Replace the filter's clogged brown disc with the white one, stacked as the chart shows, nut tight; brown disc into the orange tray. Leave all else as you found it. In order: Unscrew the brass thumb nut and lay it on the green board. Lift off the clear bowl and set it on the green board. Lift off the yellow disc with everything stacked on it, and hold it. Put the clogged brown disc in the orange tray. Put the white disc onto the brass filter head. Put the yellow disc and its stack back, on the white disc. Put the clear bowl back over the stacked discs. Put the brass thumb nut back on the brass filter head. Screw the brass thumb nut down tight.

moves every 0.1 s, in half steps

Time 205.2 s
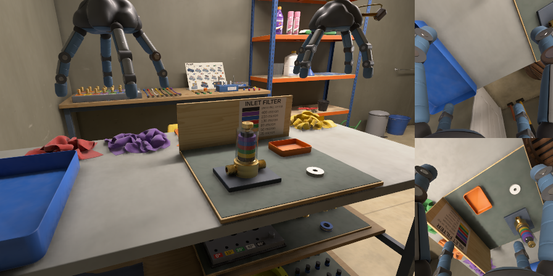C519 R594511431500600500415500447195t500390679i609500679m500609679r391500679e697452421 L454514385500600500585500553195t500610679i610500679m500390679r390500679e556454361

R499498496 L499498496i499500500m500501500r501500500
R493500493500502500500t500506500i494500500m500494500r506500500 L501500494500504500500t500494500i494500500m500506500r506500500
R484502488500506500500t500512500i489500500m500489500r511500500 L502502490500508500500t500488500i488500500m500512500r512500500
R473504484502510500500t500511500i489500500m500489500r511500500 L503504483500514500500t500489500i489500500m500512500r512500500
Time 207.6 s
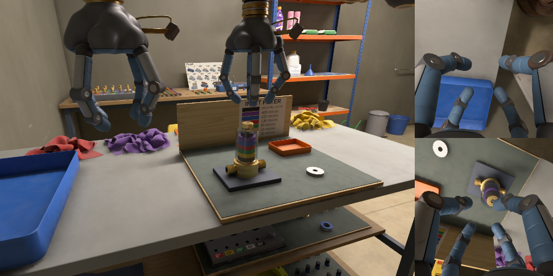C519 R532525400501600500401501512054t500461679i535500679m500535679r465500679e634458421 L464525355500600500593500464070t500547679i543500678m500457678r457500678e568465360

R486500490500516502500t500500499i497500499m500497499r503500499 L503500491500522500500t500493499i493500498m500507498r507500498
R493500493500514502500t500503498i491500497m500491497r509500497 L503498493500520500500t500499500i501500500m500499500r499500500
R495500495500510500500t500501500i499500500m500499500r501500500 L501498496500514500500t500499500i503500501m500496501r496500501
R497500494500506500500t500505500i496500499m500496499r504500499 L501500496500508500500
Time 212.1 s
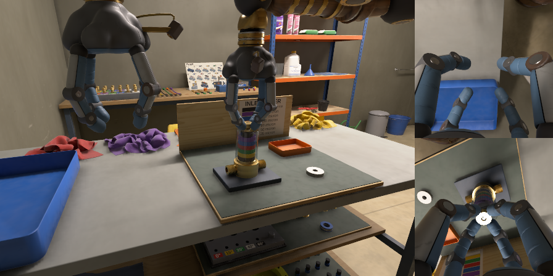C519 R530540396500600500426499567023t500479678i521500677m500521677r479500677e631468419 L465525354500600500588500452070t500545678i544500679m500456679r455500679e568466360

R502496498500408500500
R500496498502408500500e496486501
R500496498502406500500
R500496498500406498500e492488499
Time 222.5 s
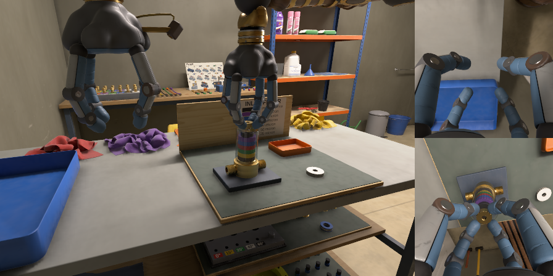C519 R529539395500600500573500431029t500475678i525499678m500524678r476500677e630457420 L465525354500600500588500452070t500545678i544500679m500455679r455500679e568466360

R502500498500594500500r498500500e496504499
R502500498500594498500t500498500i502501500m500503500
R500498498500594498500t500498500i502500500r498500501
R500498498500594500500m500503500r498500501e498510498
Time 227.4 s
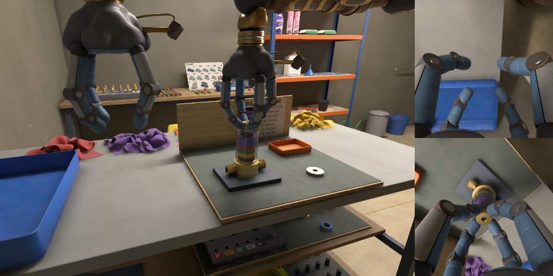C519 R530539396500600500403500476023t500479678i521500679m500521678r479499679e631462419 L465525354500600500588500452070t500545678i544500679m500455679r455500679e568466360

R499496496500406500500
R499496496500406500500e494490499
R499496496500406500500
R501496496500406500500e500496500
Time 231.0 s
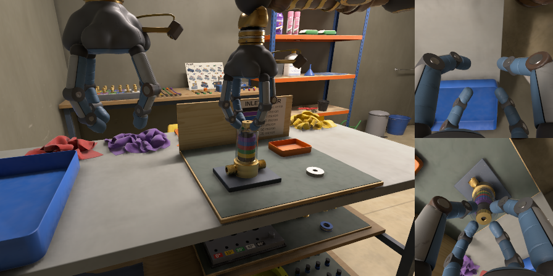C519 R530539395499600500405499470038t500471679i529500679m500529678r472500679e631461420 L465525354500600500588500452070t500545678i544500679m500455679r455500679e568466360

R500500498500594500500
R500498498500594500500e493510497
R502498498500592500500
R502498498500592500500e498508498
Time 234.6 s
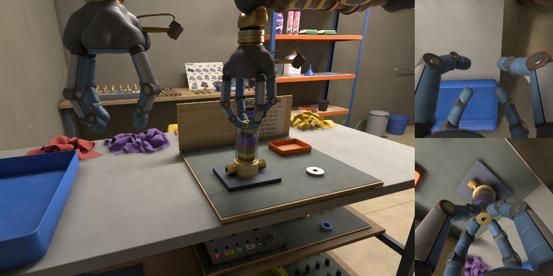C519 R530539395500600500406500466024t500479679i521500679m500522679r478499679e630460419 L465525354500600500588500452070t500545678i544500679m500455679r455500679e568466360

R498496498500406500500e494492499
R498498498500406500500
R499496496500406500500e496496499
R499496496500408500500
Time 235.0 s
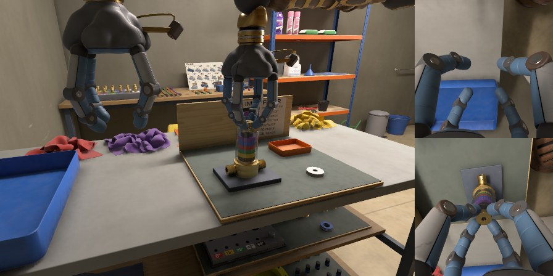C519 R530539396500600500445500417024t500479679i522500679m500522679r478499679e630459419 L465525354500600500588500452070t500545678i544500679m500455679r455500679e568466360

R499498496500408500500e494490499
R499496496500406500500
R499494496500406500500
R499494496500406500500r512502494e496494499
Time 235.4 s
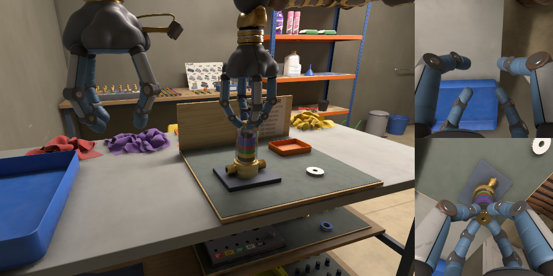C519 R530539396501600500513500401024t500479679i522500679m500522679r478499679e630457419 L465525354500600500588500452070t500545678i544500679m500455679r455500679e568466360

R499494496500406500500
R499492496500406500500e500494500
R501492496500406500500e500496500
R501492496500406500500e500496500
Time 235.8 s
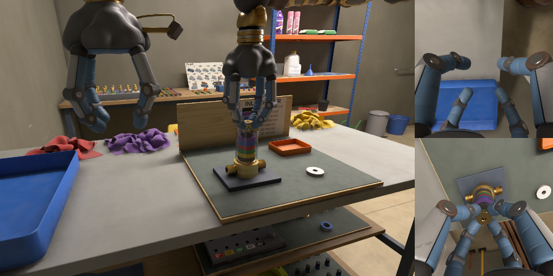C519 R529539396501600501581500442024t500479679i522500679m500523679r478500679e630455420 L465525354500600500588500452070t500545678i544500679m500455679r455500679e568466360

R501492496500406500500e500494500
R501492496500426500500e496498499
R501492496500464500500e496502499
R502492498500490500500e496502499
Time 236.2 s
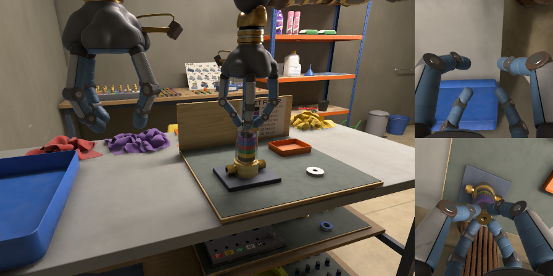C519 R529539396500600501600500490024t500479679i522500679m500523679r478500679e630455420 L465525354500600500588500452070t500545678i544500679m500455679r455500679e568466360

Re500500500
hold
hold
R502496498498506500500t500505498i493500496m499493497r507501497
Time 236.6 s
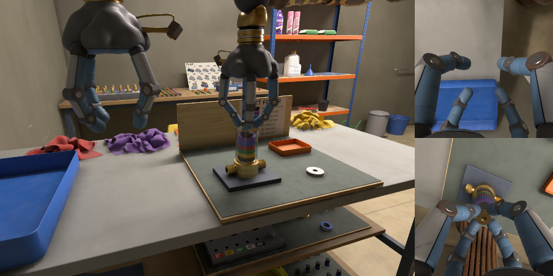C519 R529539396500600501600500491024t500479679i522500679m500523679r478500679e630455420 L465525354500600500588500452070t500545678i544500679m500455679r455500679e568466360

R502498498498514500500t500501500i499500500m500499500r501500500
R501498496498532500500t500499500i501500500m500501500r499500500
R502498498500550500500t500498500i501500500m500502500r498500500e496502499
R502500498500570500500t500498499i501501499m500502499
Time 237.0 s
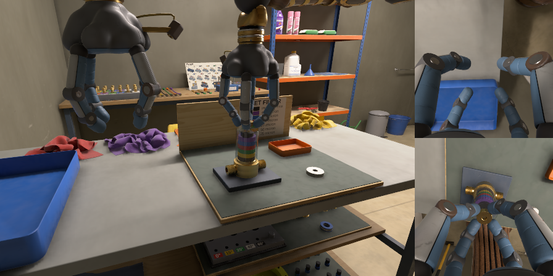C519 R530539395500600500595500468027t500477679i524499680m500524679r477500679e630455420 L465525354500600500588500452070t500545678i544500679m500455679r455500679e568466360

R500500498500586500500t500497500i502501500m500503500r497500500
R500500498500592498500t500495500i506501500m500505500r495500500e498508498
R502498498500594498500m500504500
R502498498502594500500e496502499
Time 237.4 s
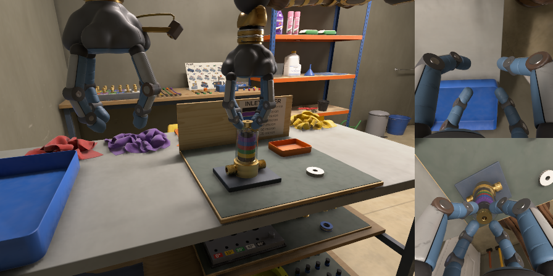C519 R529539395500600499552499415036t500472679i528500679m500528679r473500679e630457420 L465525354500600500588500452070t500545678i544500679m500455679r455500679e568466360

R502500498502592500500i501500500
R500498498500592500500
R500498498500594500500e498510498
R502498498500594500500
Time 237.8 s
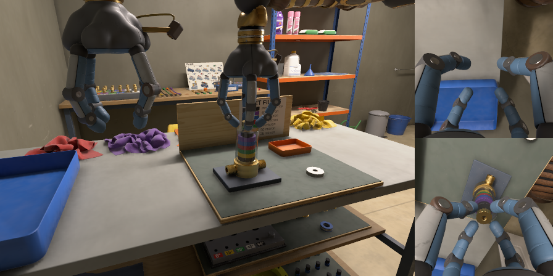C519 R529539396500600500483500402038t500472679i529500679m500529679r471500679e630458420 L465525354500600500588500452070t500545678i544500679m500455679r455500679e568466360

R502498498500594500500r500500499e498508498
R502500498500594498500
R500498498500592498500e491504497
R499498496500592500500
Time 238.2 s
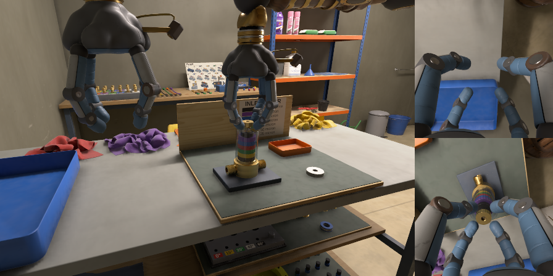C519 R530539395500600500422500438038t500472679i529500679m500529679r472500679e630459419 L465525354500600500588500452070t500545678i544500679m500455679r455500679e568466360

R500498498500594500500
R502498498500594500500e498508498
R502498498500592500500
R502498498500592500500
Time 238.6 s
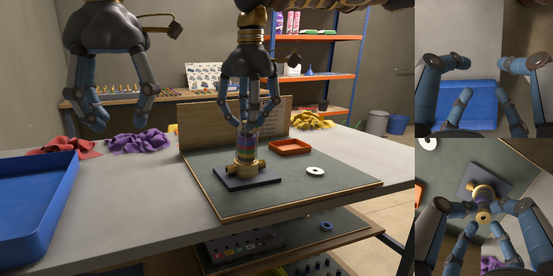C519 R529538395500600500400500505038t500472679i529500679m500529679r472500678e630461419 L465525354500600500588500452070t500545678i544500679m500455679r455500679e568466360

R502500498500594500500e498510498
R500498498500594500500
R500498498500594500500
R502500498500594500500e500514498
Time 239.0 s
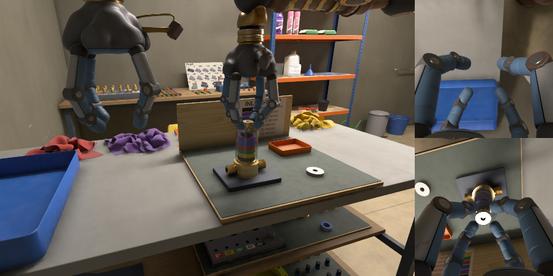C519 R529539395500600500429500570038t500472679i529500679m500529679r472500678e631464419 L465525354500600500588500452070t500545678i544500679m500455679r455500679e568466360

R502498498500592500500
R502498498500592500500e493508497
R502500498500594500500
R500498498500594500500
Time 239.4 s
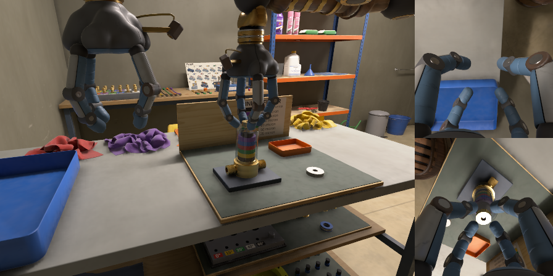C519 R529539396500600500493500600038t500472679i529500679m500529679r472500678e631466419 L465525354500600500588500452070t500545678i544500679m500455679r455500679e568466360

R502498498500592500500e495514497
R502498498500592500500
R501498496500594500500e495514497
R501500496500576498500
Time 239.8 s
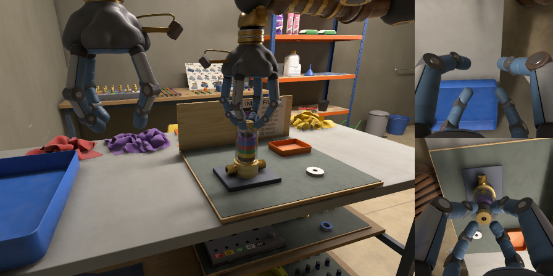C519 R530539395500600499561501579038t500472679i529500679m500529679r472500678e631469419 L465525354500600500588500452070t500545678i544500679m500455679r455500679e568466360

R500498498500536500500
hold
R502498498502500500500
hold
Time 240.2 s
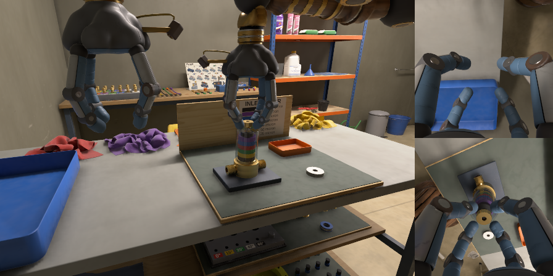C519 R530539395500600500573500568038t500472679i529500679m500529679r472500678e631470418 L465525354500600500588500452070t500545678i544500679m500455679r455500679e568466360

R500498498500500500500
R500498498500498500500t500505500i494500499m500495500r504500500
R500500498500492500500t500511500i488500499m500490500r510500500
R502500498500480500500t500512500i488500500m500488500r511500500
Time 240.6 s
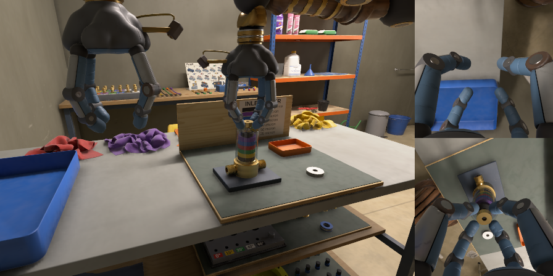C519 R529539395500600500571500570029t500477679i524500679m500525679r475500679e631470418 L465525354500600500588500452070t500545678i544500679m500455679r455500679e568466360

R502498498500462500500t500502499i497500499m500497499r503500499e498492500
R502498500502442500500t500503496i494500495m500494495r505500495
R500500498500422500500t500506494i490499492m500489492r510501493e496488501
R500498498500410500500m500491494
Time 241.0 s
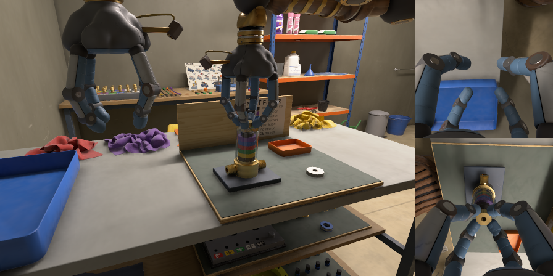C519 R529539395500600500535500594023t500479678i520501678m500522678r478499678e631467419 L465525354500600500588500452070t500545678i544500679m500455679r455500679e568466360

R502496498500406500500i492499496m501492496e496488501
R502496498500406500500
R502496498500408502500e496488501
R500496498500408502500
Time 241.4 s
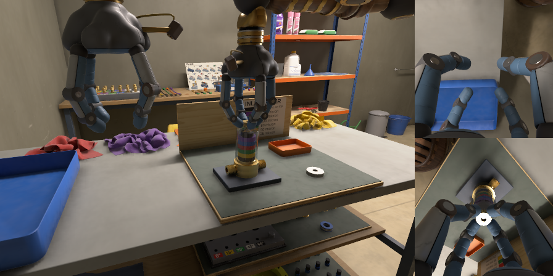C519 R529539395500600500465500594022t500479678i520500677m500521677r478499677e631464419 L465525354500600500588500452070t500545678i544500679m500455679r455500679e568466360

R500496498500406500500e498490500
R500496498500406500500
R500496498500406500500e494492499
R500496498500406500500i492498496r509502496
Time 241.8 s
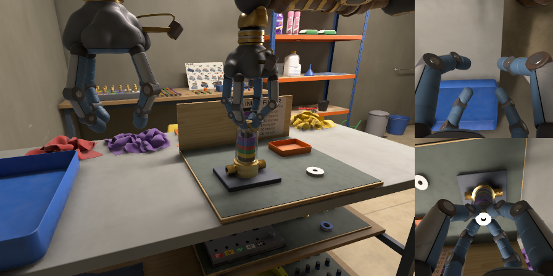C519 R530539395500600500411500546022t500479678i520500678m500521677r478499677e631462419 L465525354500600500588500452070t500545678i544500679m500455679r455500679e568466360

R500496498500406500500e494492499
R500496498500408500500
R500496498500408500500e494492499
R500496498500406500500
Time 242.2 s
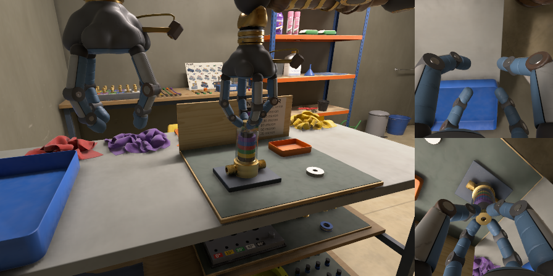C519 R530539395500600500403500477022t500479678i521499678m500521677r479499677e630460419 L465525354500600500588500452070t500545678i544500679m500455679r455500679e568466360

R500496498500406500500e494490499
R500496498500406500500
R500496498502406502500e494490499
R500496498500408502500
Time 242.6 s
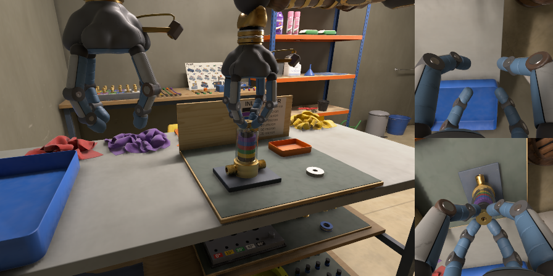C519 R530539396500600500443500418022t500479678i521499678m501521677r479500677e630458420 L465525354500600500588500452070t500545678i544500679m500455679r455500679e568466360

R500496498500408500500
R500496498500406500500e496496499
R499494496500406500500i490499495r508501496
R499494496500406500500e496494499
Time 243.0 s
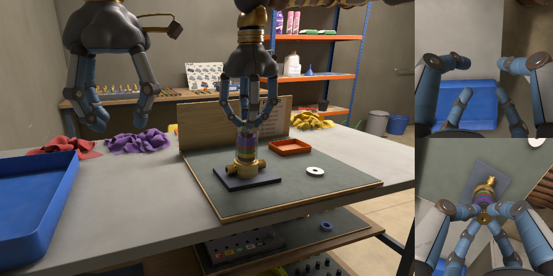C519 R530539396500600500511500401023t500479678i521499678m501521677r479500677e630457420 L465525354500600500588500452070t500545678i544500679m500455679r455500679e568466360

R500494498500406502500
R500492498500406502500e494492499
R499492496500408500500e494488499
R499492496500408500500e496496499
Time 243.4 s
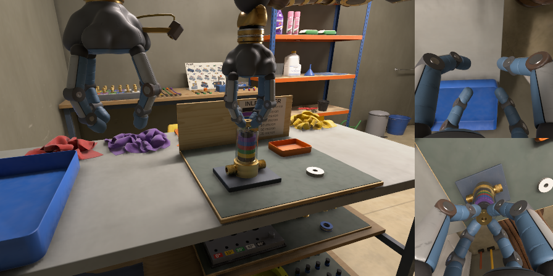C519 R529538395500600500574500433022t500479677i521500678m501521677r479500677e630455420 L465525354500600500588500452070t500545678i544500679m500455679r455500679e568466360

R502496498500406500500e496500499
R502498498500408502500
R500498498500440502500
R500498498500478500500
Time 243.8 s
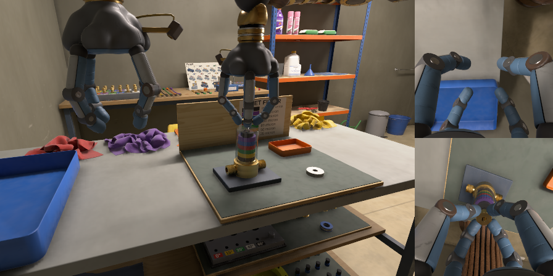C519 R529538396500600500599500488022t500479677i521500678m501521677r479500677e630455420 L465525354500600500588500452070t500545678i544500679m500455679r455500679e568466360

Ri490498495r508499496
hold
R502496498 L502500498
R502482498 L515502508
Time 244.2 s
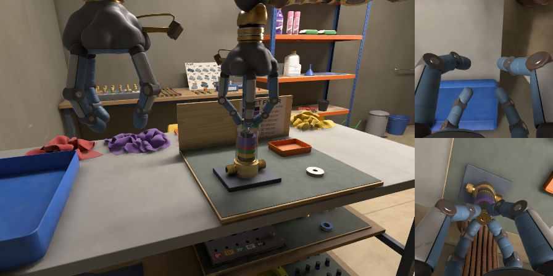C519 R529538396500600500600500490022t500479677i521499678m501521677r479500677e630455420 L465525354500600500588500452070t500545678i544500679m500455679r455500679e568466360

R504464497502504500500e500480500 L533502519500500502500e530502497
R527456504502508500500e523472507 L558504534e558500495
R559458513500508500500e553478518 L578508545e573502491
R583474524498508500500e578492520 L589508553
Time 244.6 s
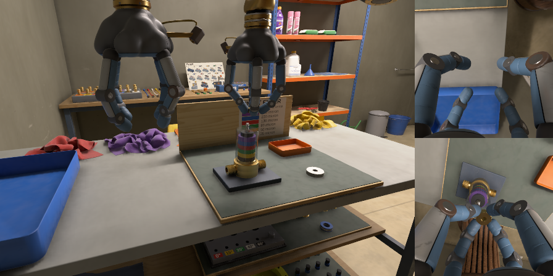C519 R535530397500600501599500486022t500479677i521499678m501521677r479499677e636449422 L476527361500600500588500452070t500545678i544500679m500455679r455500679e581466359

R596494530500510500500e594498520 L592508557
R600512529500510500500e595508516 L592510559
R595524528500510498500t500506498m499493497e595512512 L590512557
R591534526500510498500 L589512555
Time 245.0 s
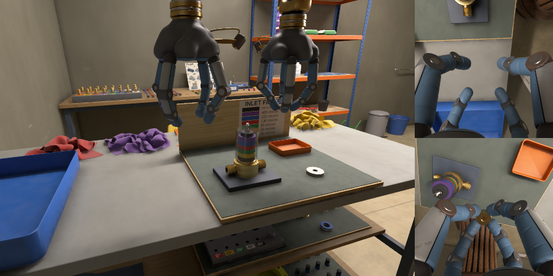C519 R557531404499600501598501478022t500479678i521499678m501521677r479499677e658450425 L497529374499600500588501452070t500545678i544500679m500455679r455500679e600467354

R589542523500510498500 L589512553
R585550523500508498500e583522497 L587510553
R580556522500508500500 L583508552
R578558522500510500500 L574508545e541496479
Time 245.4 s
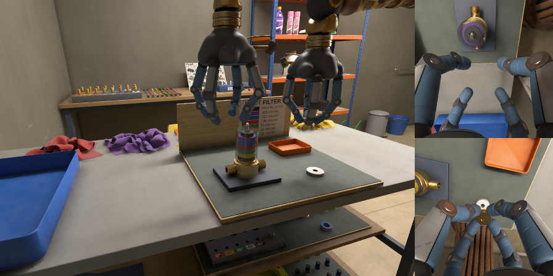C519 R576543410499600500596501472022t500479678i521499678m500521677r479499677e678455424 L517531387499600500588501452070t500545678i544500679m500455679r455500679e614469347

R576562523500510498500 L562508537
R574564519500510498500 L547504527
R569562518500510500500 L531502519
R553562514502508500500e546528485 L520502511
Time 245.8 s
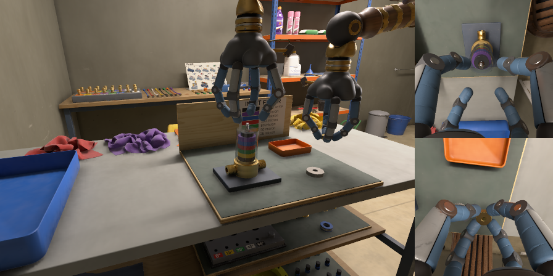C519 R593557415500600500593500464022t500479678i521499678m500521677r479499677e694463421 L528533394499600500588501452070t500545678i544500679m500455679r455500679e620469344

R534560509502508500500 L511500504
R516552502500510500500 L504500501
R504540499500510500500
R500532498502510498500
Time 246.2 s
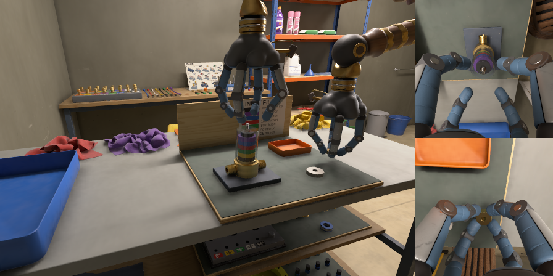C519 R598568416499600500591500458022t500479678i521499678m500521677r479499677e698469419 L530533395499600500588500452070t500545678i544500679m500455679r455500679e621469343

R500526498502508500500
R499518496500508500500
R499510496500506500500
R499504496
